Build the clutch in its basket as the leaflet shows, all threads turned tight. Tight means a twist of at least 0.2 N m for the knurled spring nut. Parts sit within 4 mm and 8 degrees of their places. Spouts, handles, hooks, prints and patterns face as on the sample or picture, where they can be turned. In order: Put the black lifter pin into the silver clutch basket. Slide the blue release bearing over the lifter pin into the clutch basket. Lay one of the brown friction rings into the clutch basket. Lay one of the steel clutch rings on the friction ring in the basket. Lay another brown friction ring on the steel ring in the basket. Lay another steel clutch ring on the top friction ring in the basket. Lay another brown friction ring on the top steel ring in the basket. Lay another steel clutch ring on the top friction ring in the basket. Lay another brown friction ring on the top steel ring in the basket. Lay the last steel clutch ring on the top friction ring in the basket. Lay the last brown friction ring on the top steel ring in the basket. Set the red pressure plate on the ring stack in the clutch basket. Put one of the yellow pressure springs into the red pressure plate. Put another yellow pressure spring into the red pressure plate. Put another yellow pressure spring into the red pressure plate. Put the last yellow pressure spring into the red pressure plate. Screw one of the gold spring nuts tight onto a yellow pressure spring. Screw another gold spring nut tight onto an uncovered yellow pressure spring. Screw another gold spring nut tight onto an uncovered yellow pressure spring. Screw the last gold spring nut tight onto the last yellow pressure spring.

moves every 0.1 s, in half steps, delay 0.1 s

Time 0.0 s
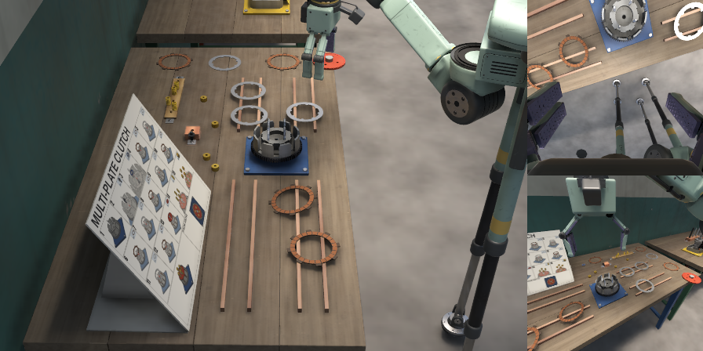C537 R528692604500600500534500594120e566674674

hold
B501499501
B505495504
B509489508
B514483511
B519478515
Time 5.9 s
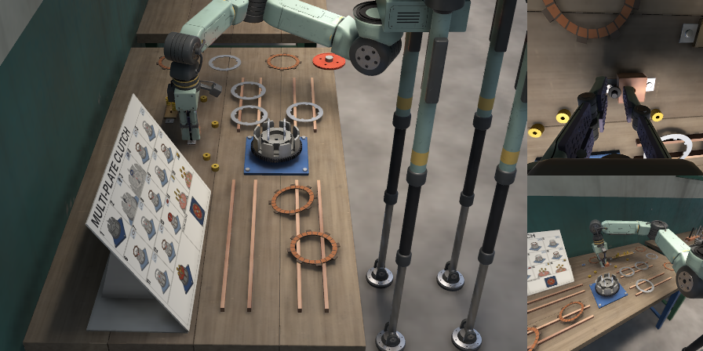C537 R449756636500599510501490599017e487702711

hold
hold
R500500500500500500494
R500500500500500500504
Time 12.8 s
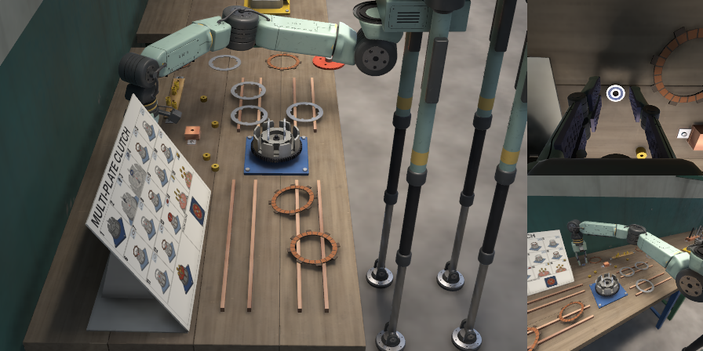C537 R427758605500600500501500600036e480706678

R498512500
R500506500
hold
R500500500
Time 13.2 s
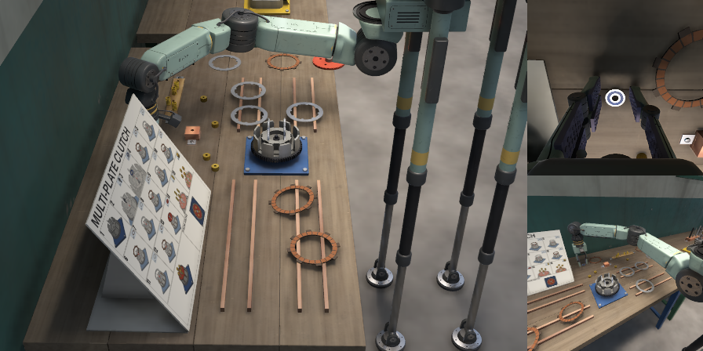C537 R426760605500600500501500600036e479707678

hold
R500500500500500500481
R500500500
hold
hold
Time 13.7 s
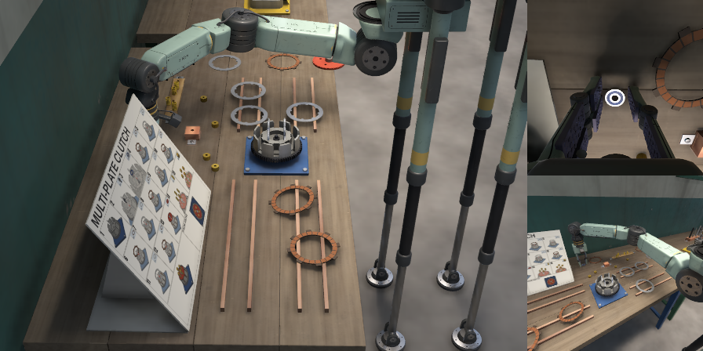C537 R426760605500600500501500600029e479707678

hold
hold
hold
R500500500500500500490
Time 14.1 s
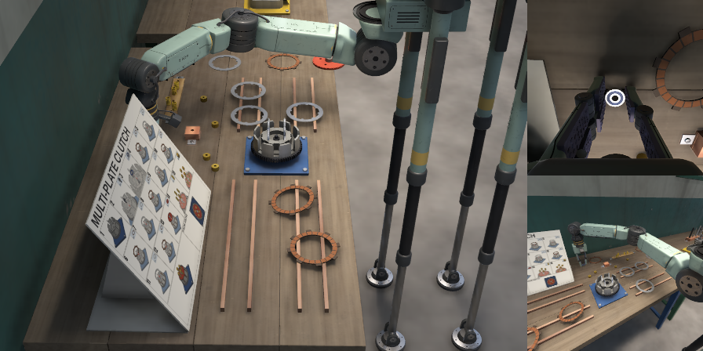C537 R426760605500600500501500600025e479707678

hold
hold
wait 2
R500486500
R506468501500498500500
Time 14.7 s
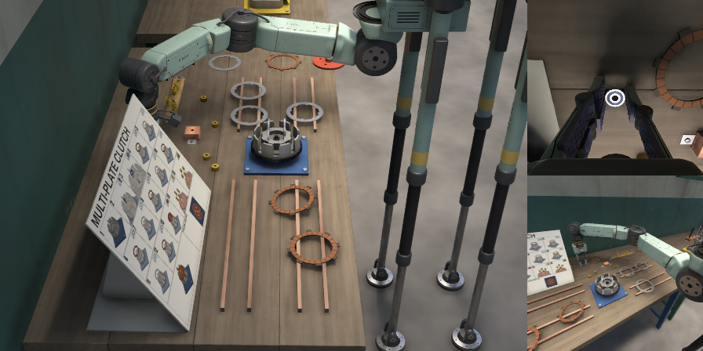C537 R426760605500600500501500600024e479707678

R530448505500488500500
R561436511500476500500
R593432516500464498500
R615440518502456498500
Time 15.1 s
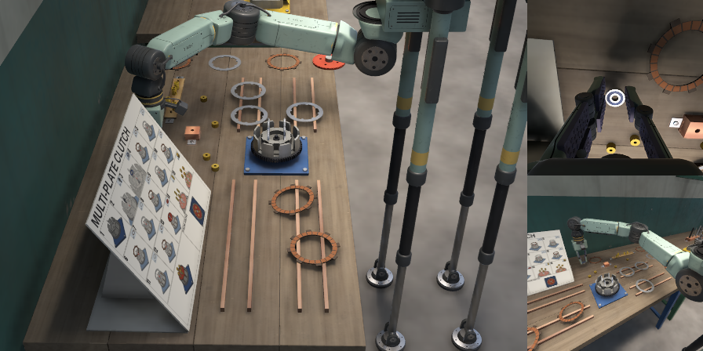C537 R433751606499600500492500600024e480702682

R625448519502452498500
R629454519500450498500
R631460521500450496500
R631466521502450496500
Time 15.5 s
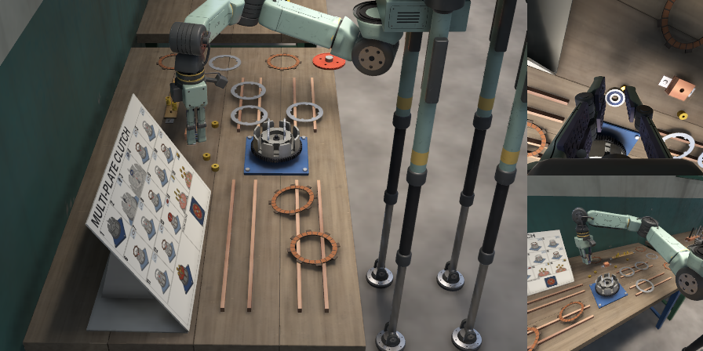C537 R458739610498600500460500592024e484696695

R635468521502448496500
R633474519500448496500
R627480519500450498500
R609488517502458498500
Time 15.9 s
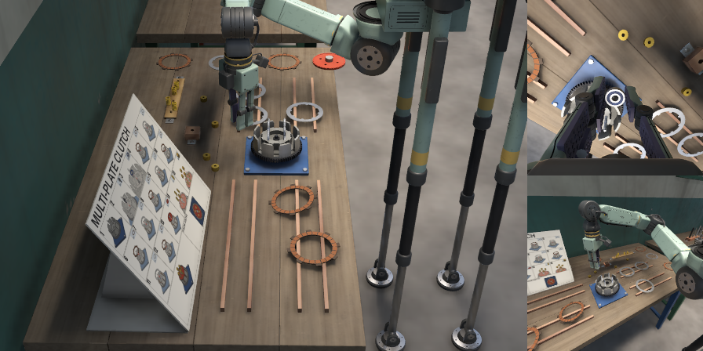C537 R485733615499600500430500571024e486693702

R579500513502470498500
R545508508500482496500
R520508502500490496500
R506502501
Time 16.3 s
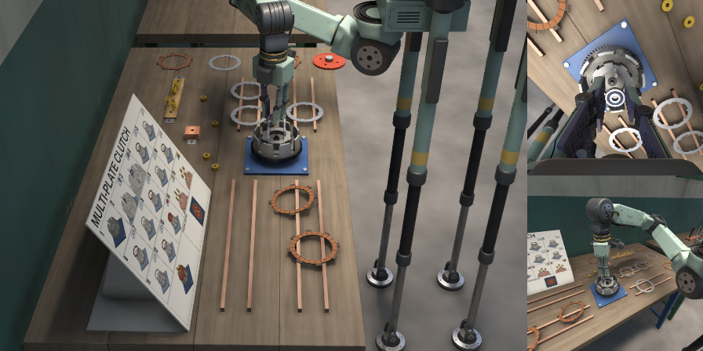C537 R502732618500600500415500553024e486694703

hold
hold
R500504500
R500510498
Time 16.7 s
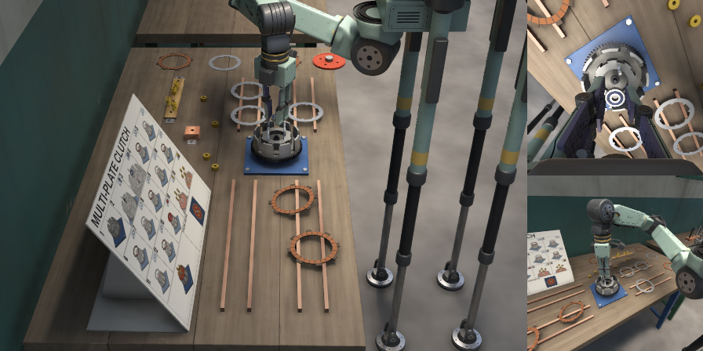C537 R503732618500600500415500552024e486694703

R500516498
R500522500
R500526502
R500526500e499508508
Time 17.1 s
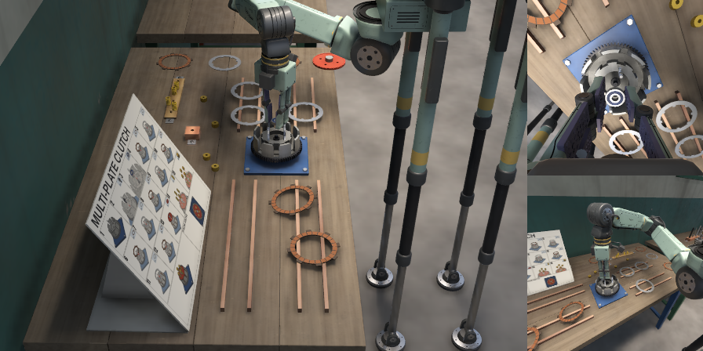C537 R503736617500600500415500552024e486696703

R500528500
R500528500
R500526500
R500522500
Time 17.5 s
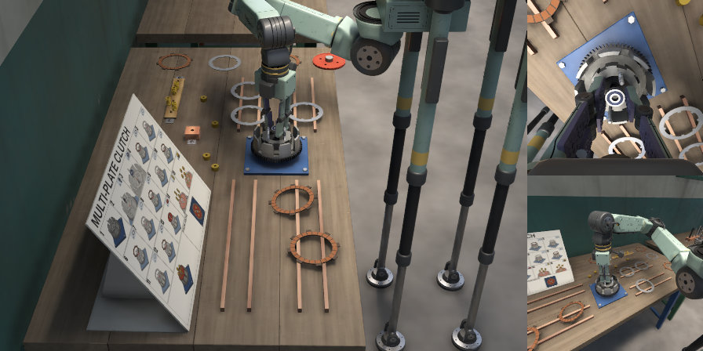C537 R503742618500600500415500552024e485699704

R500514500
R500506500500500500510
R500502500500500500505
hold
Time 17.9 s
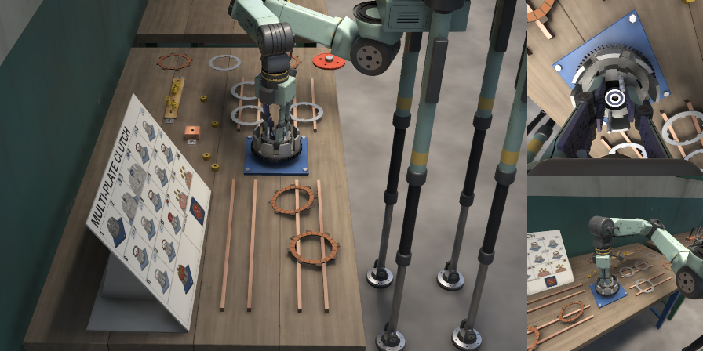C537 R503745618500600500415500552026e485700705

hold
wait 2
R500486500
R500468500
R498450500
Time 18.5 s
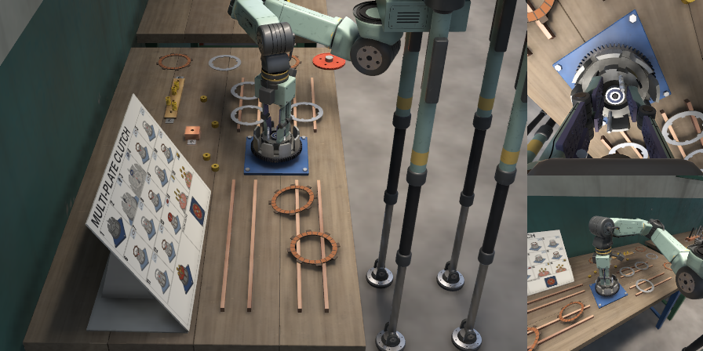C537 R503744618500600500415500552030e485699704

R490442501500504500500
R459458507500512500500
R423480512500524500500e512484521
R392498517500534500500e522470530
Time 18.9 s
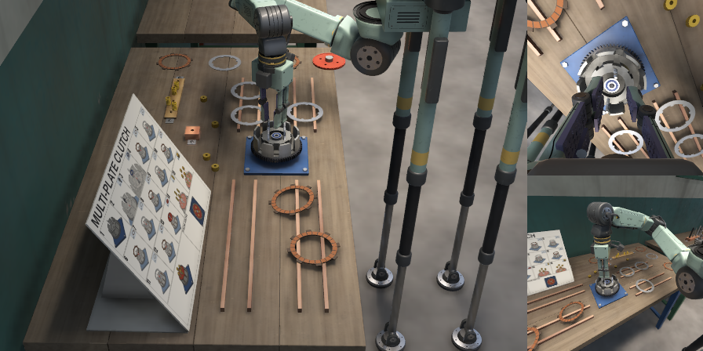C537 R499734618500600500417500555030e486695704

R374506519500540500540e518474524
R366512521500540502540
R364520523500542502540
R366524521500542502540
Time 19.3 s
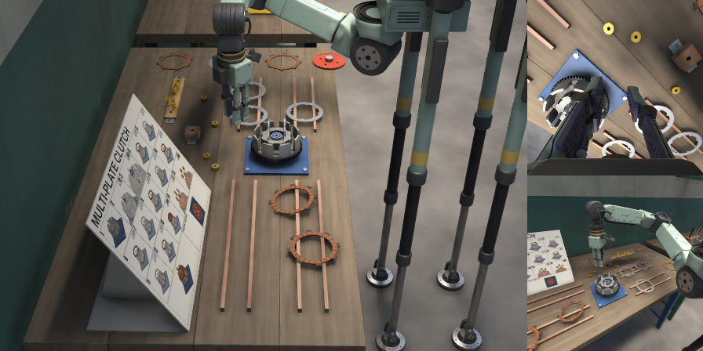C537 R474734622501600500434501575034e489691709

R364528521500542502540
R370532519500540502540
R368538521500542502540
R374546519500540504540
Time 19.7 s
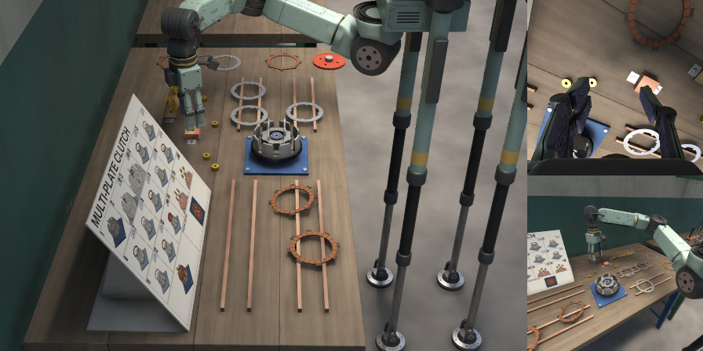C537 R447740626502600500459501591068e486695705

R382556516502536504537
R415568511502526502500
R447574506500516502500
R476564504500508504500
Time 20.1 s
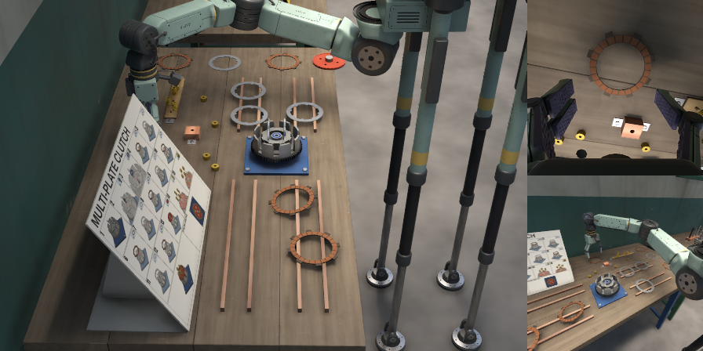C537 R424751629502600500483500599103e482701696

R492544501
R500522500
hold
hold
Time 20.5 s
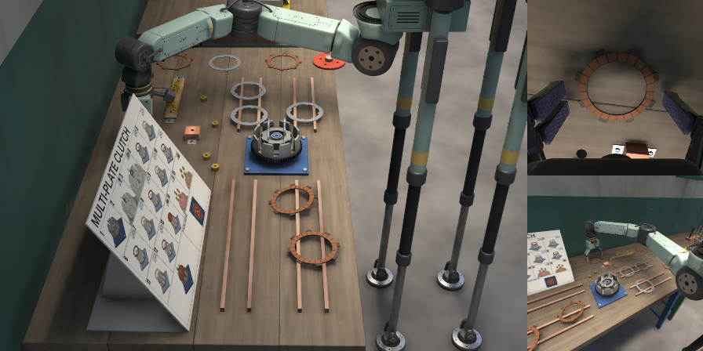C537 R420760630500600500487500599113e481706696

hold
R500508500
R500516500
R500522500
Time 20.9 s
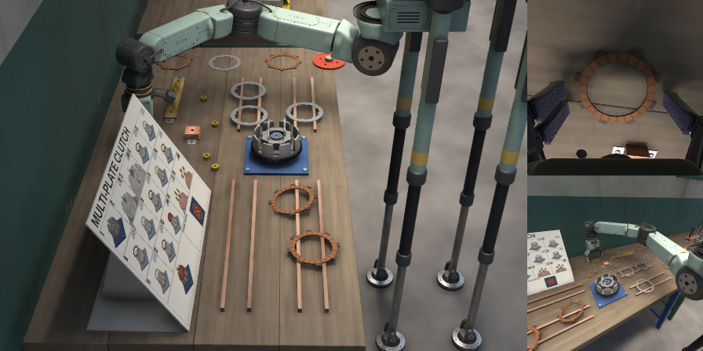C537 R420762630500600500487500599113e481706696

R500520500
R500514500
hold
hold
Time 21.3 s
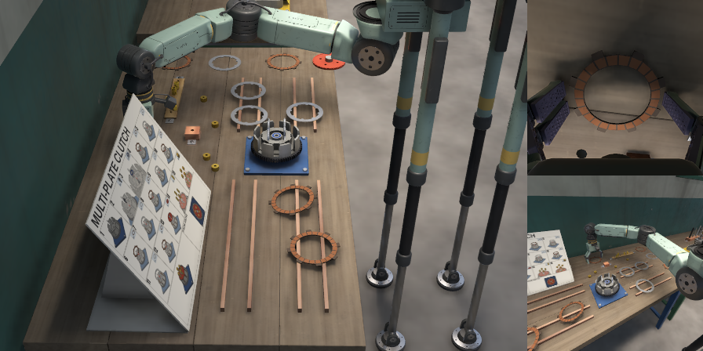C537 R420765630500600500487500599113e481708697

R498502500500500500485
hold
hold
hold
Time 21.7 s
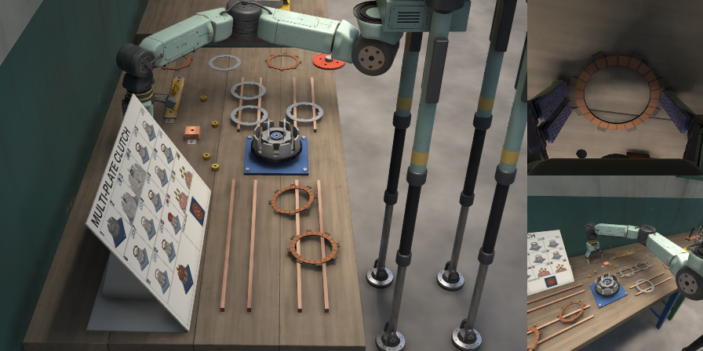C537 R420764630500600500487500599105e481708696

R500508500
hold
hold
R500510500500500500494
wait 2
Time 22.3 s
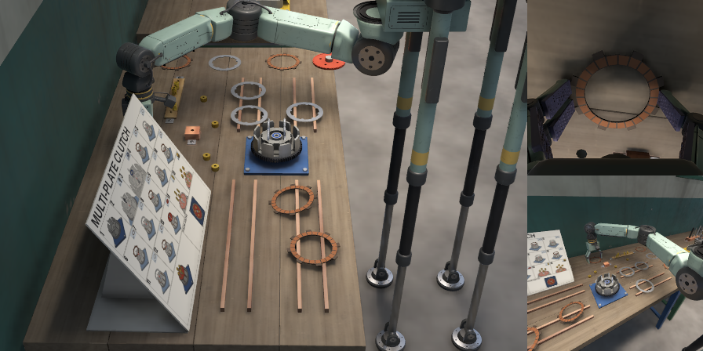C537 R420764630500600500487500599103e481708696

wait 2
R500496500
R504478498500498500500
R518448498500494500500
R539424495500486500500
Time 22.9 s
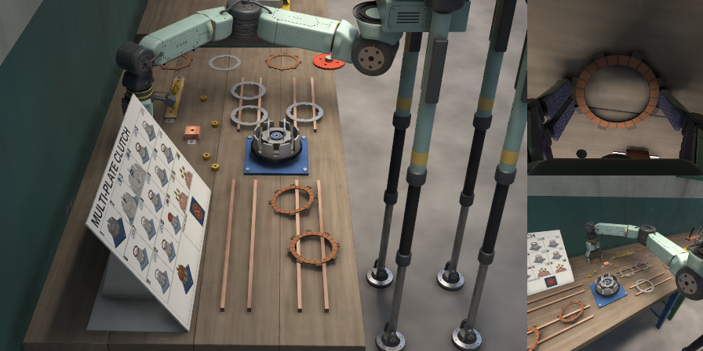C537 R421762630500600500486500599103e481707696

R569420490500476500500
R598430486500466498500
R616442484502460498500
R624452482502456498500
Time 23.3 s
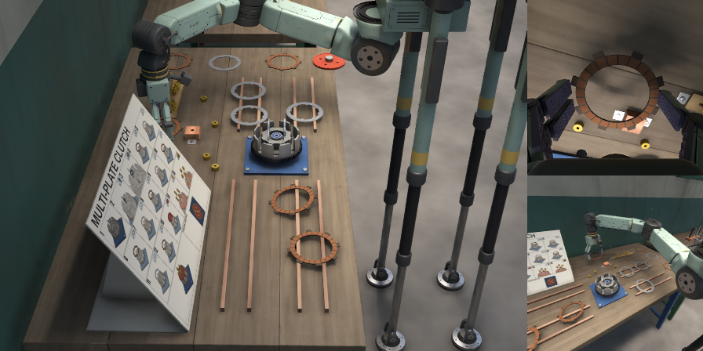C537 R434747628499600499470500595103e485699702

R630460481500454498500
R630468483500454498500
R630474483500454498500
R632478481500452496500
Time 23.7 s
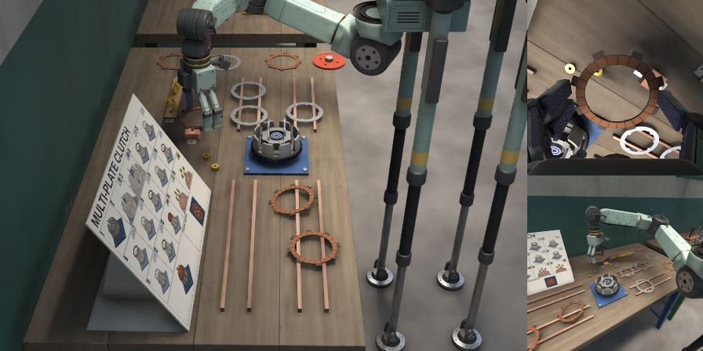C537 R460738624498600500442499581103e488694709

R632482481500454496500
R632488481500454498500e501488492
R618496484500458498500e497492486
R602502485500464498500e494496479
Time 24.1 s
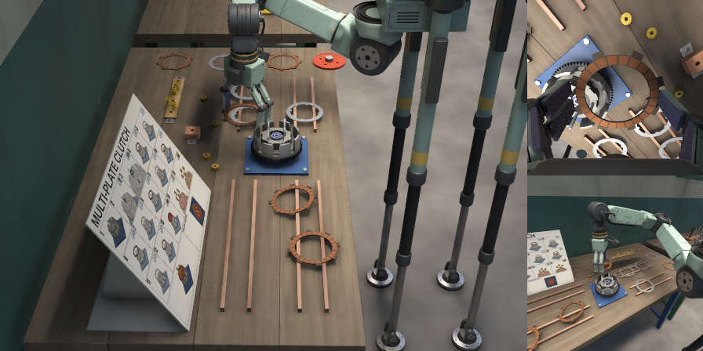C537 R488734621498600500418499557103e489692710

R571508488500474496500e493500483
R543510494500486498500e495502488
R520508498500494498500
hold
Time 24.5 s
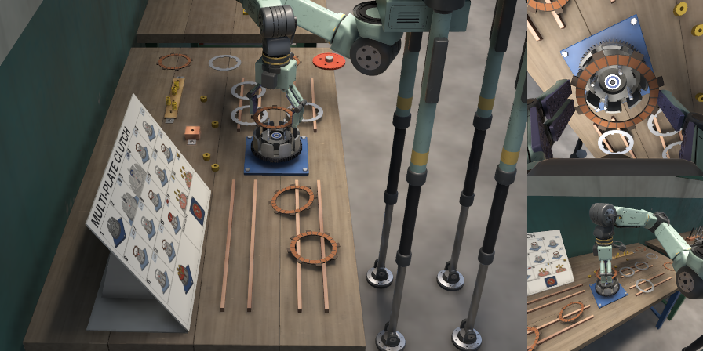C537 R504735619499600500408499540103e489691706

R500500498
hold
hold
hold
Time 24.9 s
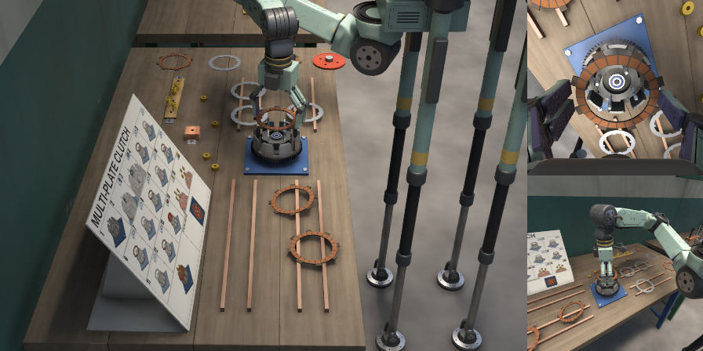C537 R504736619499600500408500540103e488691706

R498508500
R498518500500498500500
R500528500
R500534500
R500534500
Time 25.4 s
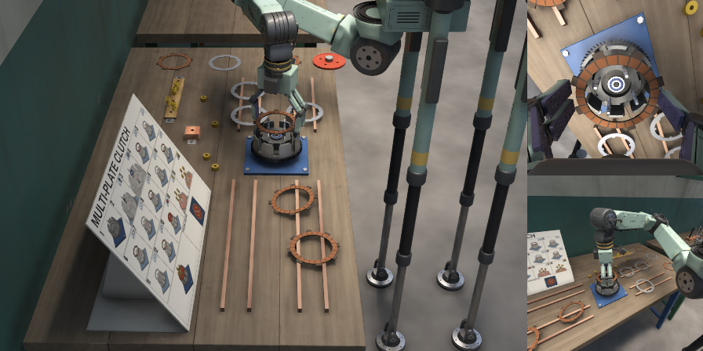C537 R504739619499600500408500539103e488693706

R500530500
R500518500
R500510500500500500510
R500502500500500500508
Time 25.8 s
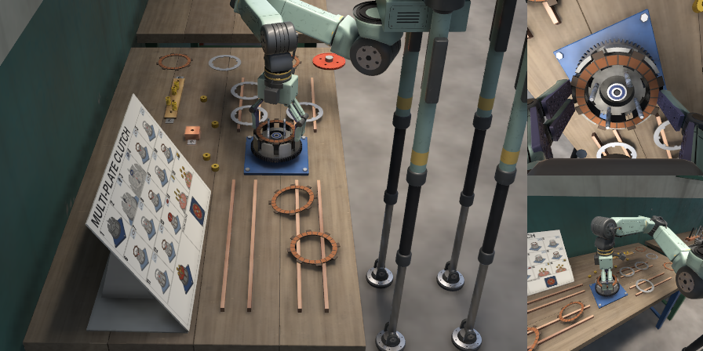C537 R504745619499600500408500539103e487696706

hold
hold
hold
hold
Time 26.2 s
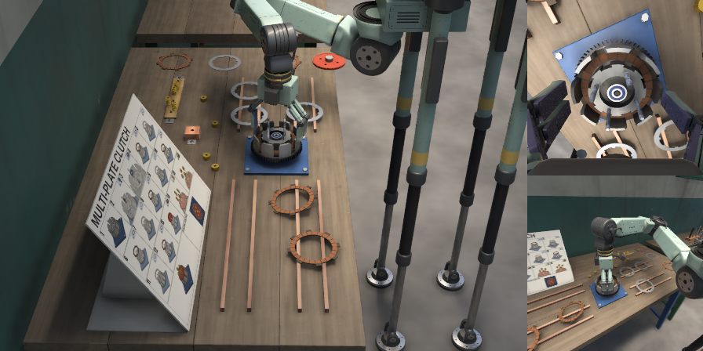C537 R504745619500600500408500539111e487696706

hold
R500488500
R497472506500502500500
R492456527502512498500
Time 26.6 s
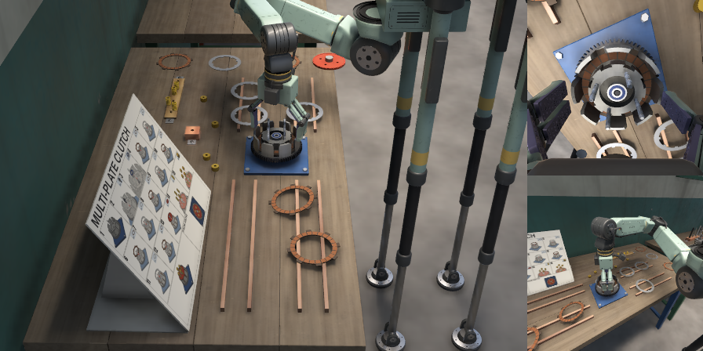C537 R504745619499600500408500539111e487696706

R485450557504522496500
R474460590506534495500
R466474614509544493495e556496599
R463488623511548489500e566498602
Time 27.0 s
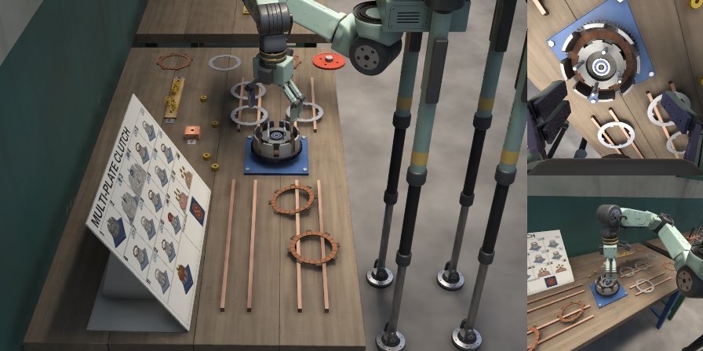C537 R501735629502600502415500552111e492693716

R463496627511548489500e586480602
R463504627509548489500e591482592
R463508625507548489500e585498582
R463512623507548489500e576510569
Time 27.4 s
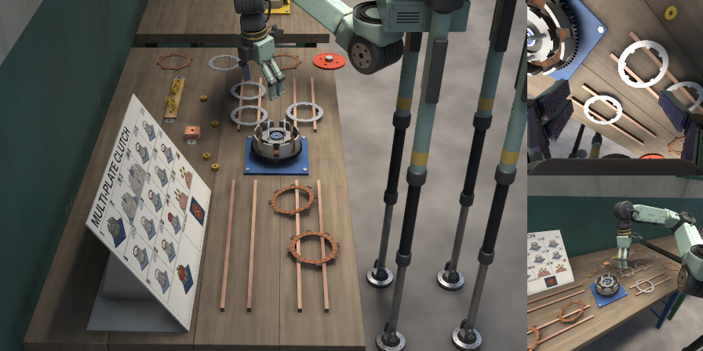C537 R493734656511599506437502578106e509691738

R463516625507548487500e583490557
R463516625505548486500e580484545
R463518623503548488500e567498538
R463520623503548488500e553514533
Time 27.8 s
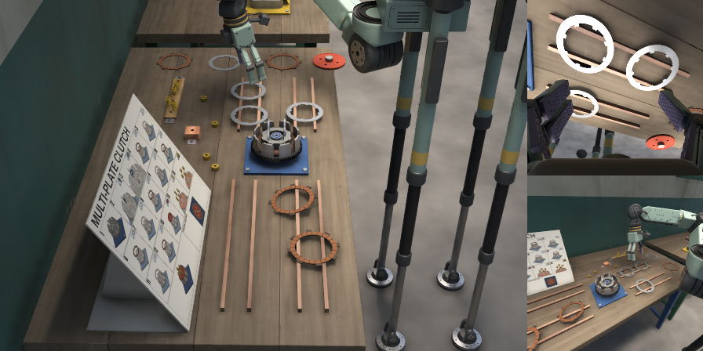C537 R485737681522597504468504595106e525690750

R463522623501546488500e544520528
R463524623501546488500e534518521
R464528621499546488500e529494511
R464530621499548488500e516490503
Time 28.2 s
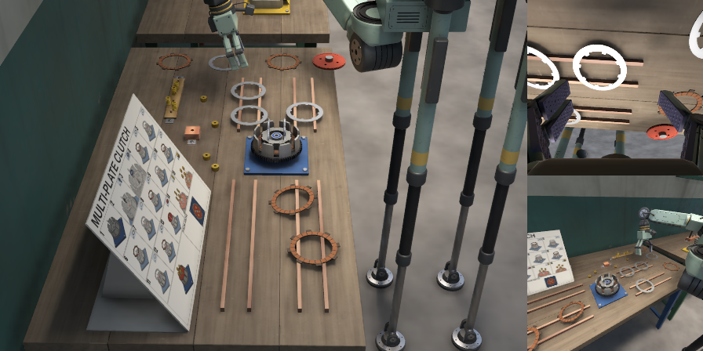C537 R478741707531595494502505600106e535694757

R464530619499546488500e506508504
R465532609497542490500e494526505
R470536598497538492500e488530505
R476544570499528494500e488528503
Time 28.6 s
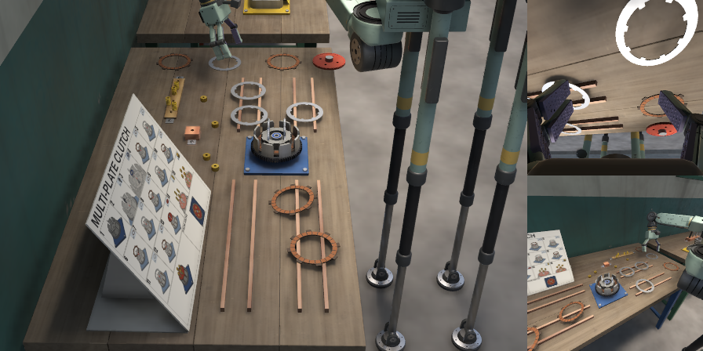C537 R470747732536591480535506593106e537695758

R485548539500514498500e490512499
R493544515502506500500e494498497
R497534506e498494498
R498520500e498500500
